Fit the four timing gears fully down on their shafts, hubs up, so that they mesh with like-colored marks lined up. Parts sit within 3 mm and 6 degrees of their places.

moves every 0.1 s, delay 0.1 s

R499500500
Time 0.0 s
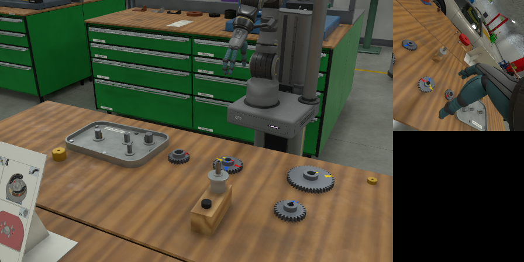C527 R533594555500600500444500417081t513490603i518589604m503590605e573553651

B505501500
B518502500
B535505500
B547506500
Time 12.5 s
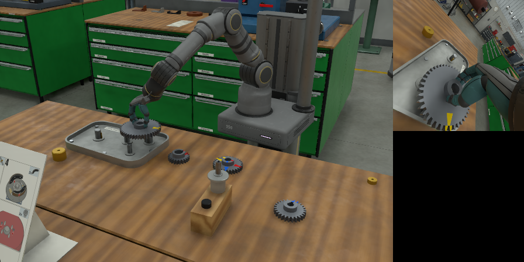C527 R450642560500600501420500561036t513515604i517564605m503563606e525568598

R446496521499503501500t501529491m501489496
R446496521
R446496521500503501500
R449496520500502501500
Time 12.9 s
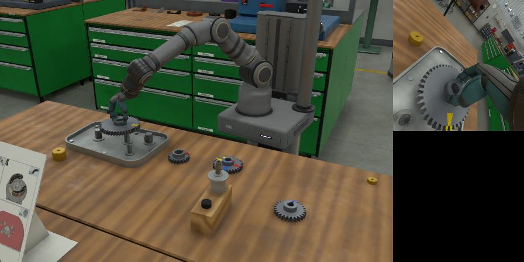C527 R434643566500600500422500563036t512515604i517564605m503563605e518574598

R454496518500502501500
R461497516500502501500
R468498513500502501500
R477499509
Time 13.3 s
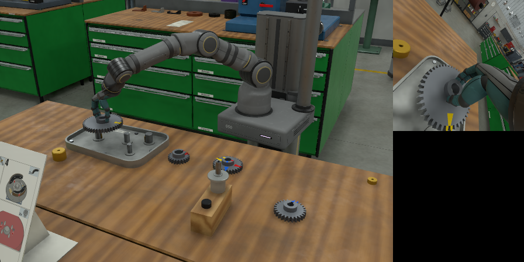C527 R417644573500600501424500565036t512515604i517564605m503563605e507588597

R485499505
R493498503
R498497501
hold
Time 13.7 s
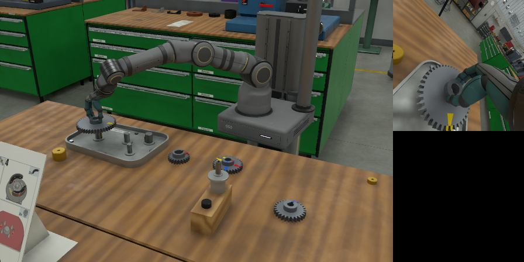C527 R413645574500600500424500565036t512515604i517564605m503563605e504593597

hold
hold
hold
R502497500
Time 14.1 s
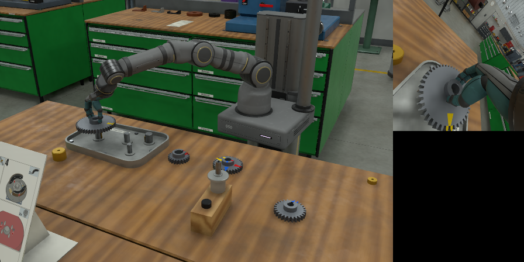C527 R413645574500600500424500565036t512515604i517564605m503563605e504593597

R502500501500501500500
R503504501
R503507501
R503509500
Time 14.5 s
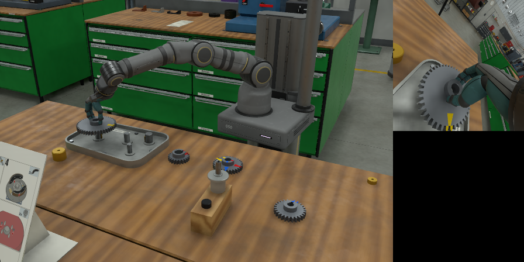C527 R414647574500600500425500566036t512515604i517564605m503563605e504593596

R502510500
R501510500
R501511501
R501511501
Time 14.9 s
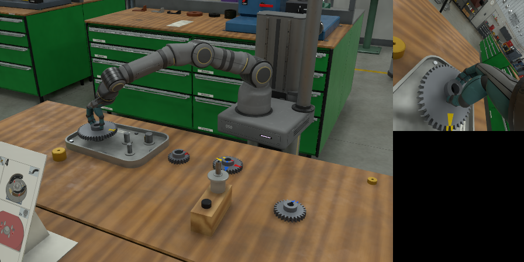C527 R414652574500600501425500566036t512515604i517564605m503563605e504594596

R501510501
R501507501t503530490
R501504500
R501501500
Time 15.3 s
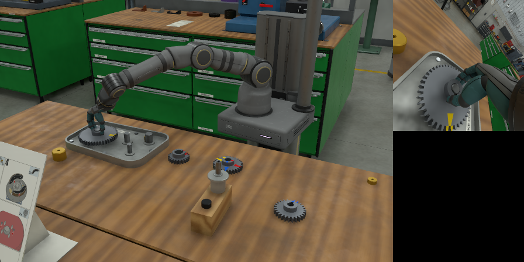C527 R414657574500600501425500566036t512515604i517564605m503563605e504595596

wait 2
R501500500t502523494i500484496m501492497
R501499500t501508499i500495499m500497499
R501498500t500499500i500501500m500501500
Rt500499500i499501500m500501500
Rt500498500i499502500m500502500
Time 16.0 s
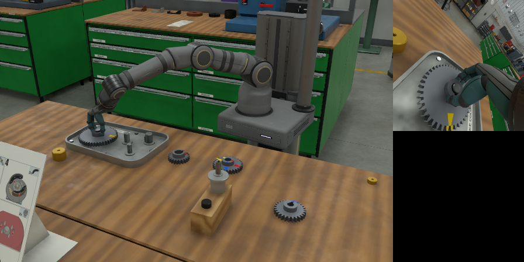C527 R414657574500600500425499566038t512514605i518565605m503564605e503596596

Rt500498500i500502500m500502500
Rt500494500i500505500m500506500
Rt500493500i500507500m500507500
Rt501495500i500505500m500504500
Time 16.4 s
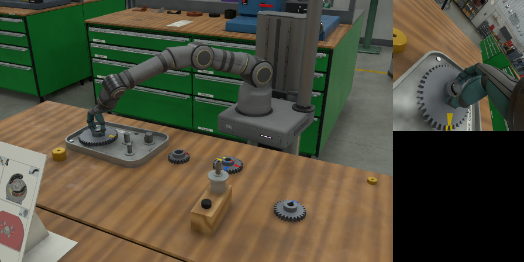C527 R414657574500600500425499566046t512510605i517569605m503568605e503596596

Rt501498500i500501500
Rt501500500
hold
Rt500501500
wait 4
R501500500
hold
hold
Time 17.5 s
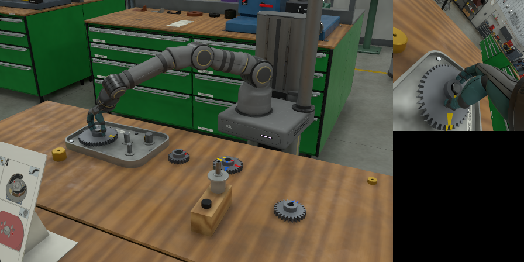C527 R414657574500600500425500566051t513507605i517571606m503571605e503596596

hold
R500493500
R501486500t500499500i500501500m500501500
R505478498
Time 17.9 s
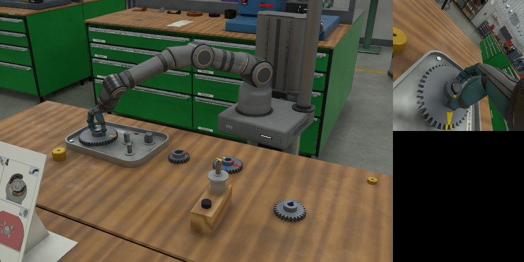C527 R414656574500600501425499566051t513507605i517571606m503571605e504595596

R512475495500501500500
R526477489500502500500e515471502
R541481482
R553488476500503500500
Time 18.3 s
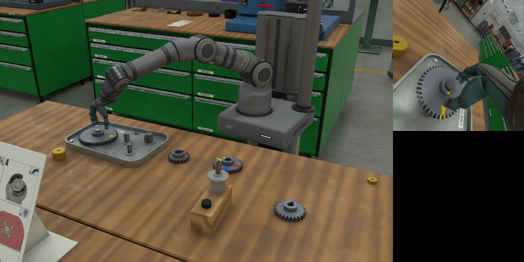C527 R419649572500600500426500567053t513507605i517572606m503572605e506590596

R560493474500503500500
R561497473500504500500
R562499473500504499500
R562500473
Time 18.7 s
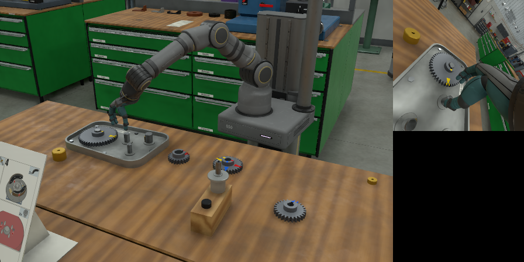C527 R441646562499600500428499570053t513507605i517572606m503572605e519575594

R562500473500503499500
R561499473500503499500e523486497
R561499473500504499500e520489496
R561501474500504499500
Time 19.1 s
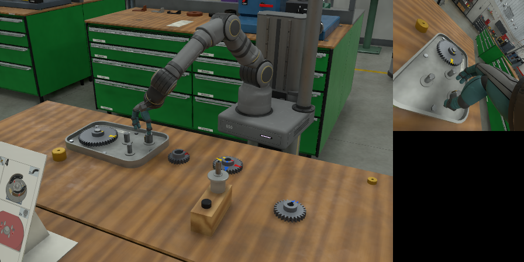C527 R462646553500600500431500572053t513507605i517572606m503572605e527570593

R560503474500504500500
R557508475500503500500
R550512478500503500500
R536516484
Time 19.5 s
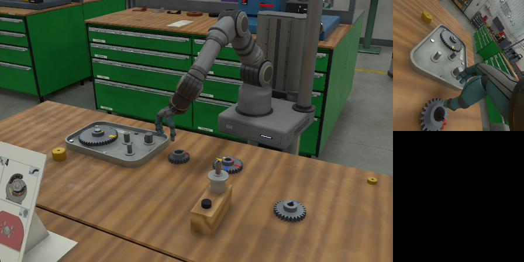C527 R481648544499600500434500575053t513507605i517572606m503572605e533568590

R522516491
R509512496
hold
hold
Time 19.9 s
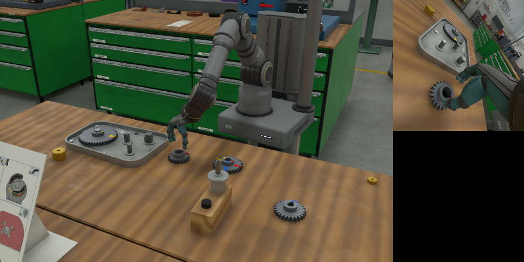C527 R487653542499600500435500576053t513507605i517572606m503572605e534569588

hold
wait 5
R499505501t500502500i500499500m500499500
R500510501t501510500i500494500m500496500
R500516501500501500500t500502500i500499500m500499500
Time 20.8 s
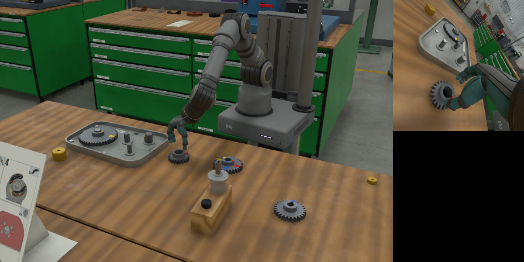C527 R487654542499600500435500576052t513507605i517572606m503572605e534569587

R500518500t500511499i500493499m500496499
R500518500t500499500i500499500m500498500
R500516500t500506500i500495500m500497500
R500510500t500496500i500501500m500499500
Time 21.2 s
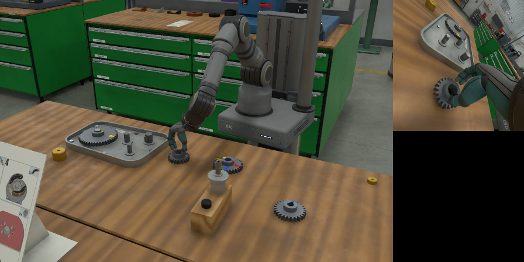C527 R487659542499600500435500576040t513514604i517567605m503568605e533571586

hold
Rt500496500
Rt500502500i500497500m500498500
Rt500505500i500495500m500495500
hold
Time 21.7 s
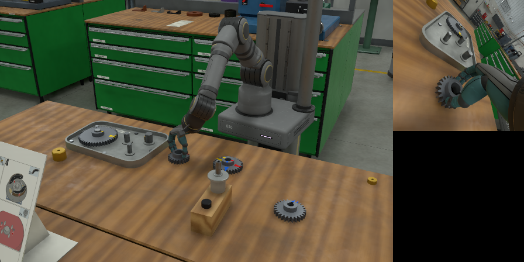C527 R487661542499600500435500576043t513511605i517567605m503567605e532572585

Rt500505500i501500500m500496500
Rt500501500i500499500m500501500
Rt501512498i500493499m500497499
Rt501522494i499485497m500493498
Rt502530490i499480495m500490497
hold
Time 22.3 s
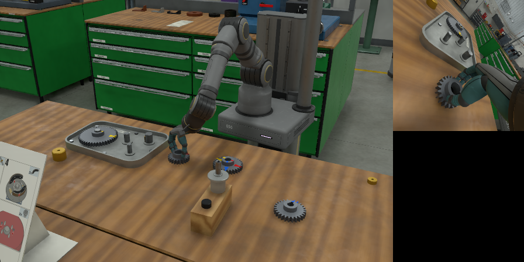C527 R487661542499600500435500576034t513516604i518564605m503563605e533572585

Ri500479494m501489497
Rt503528491
hold
hold
hold
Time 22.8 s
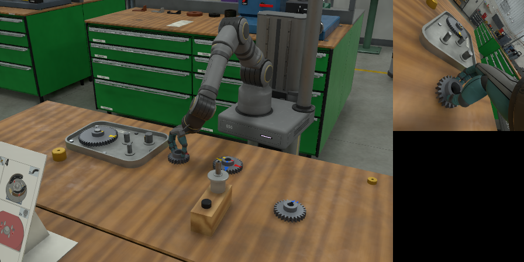C527 R487661542499600500435500576034t513517604i518563605m504563605e532572585

R499498500
R499496500
R499493500
R500485500
R500477501
